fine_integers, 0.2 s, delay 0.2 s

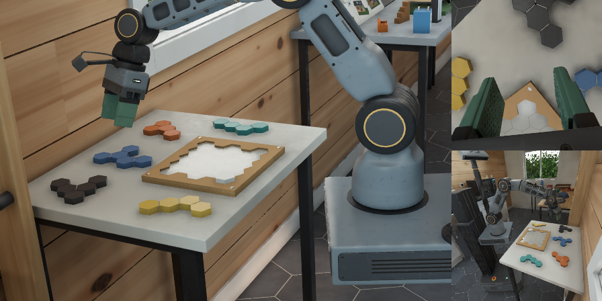R 599 -68 155, 29 22 -93, 61 -80 0, 53. Camera 221 1364 654, 10 -92 -37, -99 -8 -7
59894,-6828,15461,-28228,-9528,-5341,5308

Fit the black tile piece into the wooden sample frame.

59891,-6818,11627,-28226,-9529,-5340,5308
